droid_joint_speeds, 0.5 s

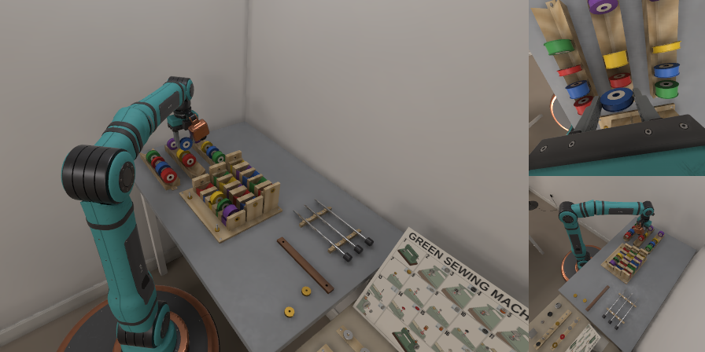R joints -70 -3 100 0 83 137, 258 535 137, 0 1 -100, 92 39 0, 55. Camera 246 -585 811, 24 76 -61, 96 -26 6

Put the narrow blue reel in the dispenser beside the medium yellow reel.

[0.33, -0.29, 0.30, 0.00, -0.02, -0.33, 0.59]
